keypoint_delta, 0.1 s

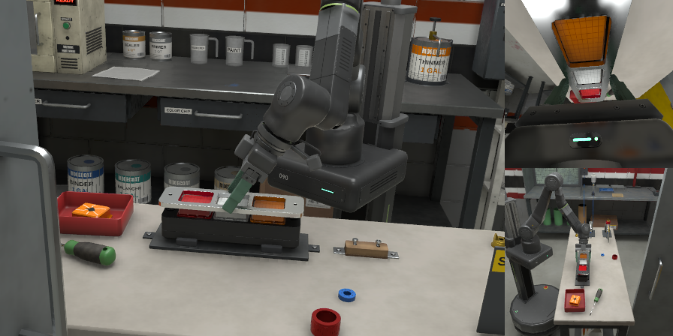R -16 445 1015, -50 86 4, -8 0 -100, 79. Base. Camera 546, 2 36 93, 100 -5 0

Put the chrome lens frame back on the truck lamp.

R501501501499499490501500510 B500500500
